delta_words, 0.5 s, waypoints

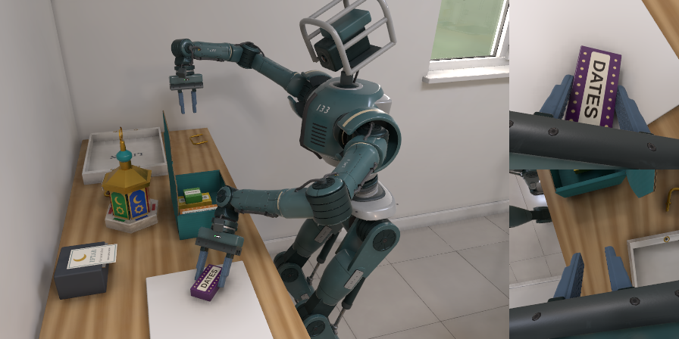R -231 483 1410, 5 98 -18, -96 0 -28, 30. L -110 724 811, -24 76 -61, -93 1 37, 54. Base. Camera 754, 0 45 89, 100 0 0

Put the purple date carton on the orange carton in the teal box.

R right 0 L right 5 up 81 away 41 cw 12 close 5
